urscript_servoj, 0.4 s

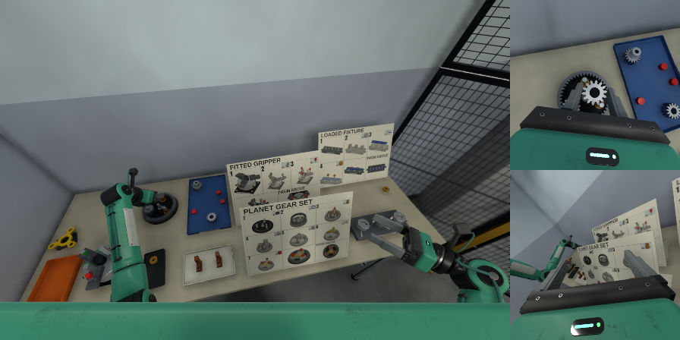R joints -30 18 36 124 -69 72 -47, 364 -341 330, 61 79 -10, 69 -58 -43, 110. L joints 12 8 26 89 24 -75 141, 620 453 118, 58 -12 -81, -21 -98 0, 46. Torso joints 904. Base. Camera 132 0 833, 67 0 -75, 0 -100 0
servoj([-0.5285, 0.3176, 0.6365, 2.1688, -1.1964, 1.2614, -0.8178]) # right
rq_move(0) # right
servoj([0.2157, 0.1383, 0.4532, 1.5490, 0.4186, -1.3023, 2.4598]) # left
rq_move(147) # left
set_torso([0.904])
set_base([0.000, 0.000, 0.0000])

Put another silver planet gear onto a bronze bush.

servoj([-0.5288, 0.3171, 0.6364, 2.1681, -1.1962, 1.2619, -0.8194]) # right
servoj([0.2169, 0.1612, 0.4814, 1.4776, 0.4379, -1.2520, 2.4222]) # left
rq_move(171) # left
set_base([0.000, 0.000, -0.0002])
